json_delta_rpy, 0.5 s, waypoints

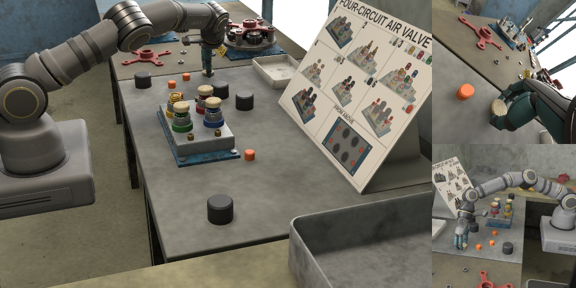R 545 347 16, 0 -1 -100, 18 98 -1, 30, tips 13 16 104, 20 59 106, 5 59 105. Base. Camera 201 -1030 562, 22 84 -49, 96 -27 -2

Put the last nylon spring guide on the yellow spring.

{"arm": {"position": {"x": -24.8, "y": -48.5, "z": 66.4}, "rotation": {"roll": 0.0, "pitch": -0.5, "yaw": -28.0}, "grip": 0.19, "thumb": {"thumb_x": 1.1, "thumb_y": 10.6, "thumb_z": -1.6}, "index": {"index_x": -1.0, "index_y": -6.7, "index_z": -1.3}, "middle": {"middle_x": 0.0, "middle_y": -4.3, "middle_z": -1.4}}, "base": {"forward": 0.1, "left": 0.1, "turn_left": 0.0}}
